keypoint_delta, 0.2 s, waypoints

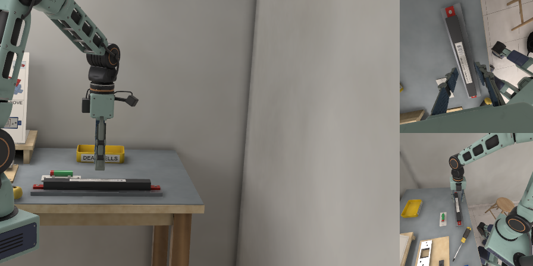R -240 471 1726, -1 100 0, 18 0 -98, 52. Base. Camera 566, 1 22 98, 100 -6 0

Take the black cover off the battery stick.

R498516503500500500500500500
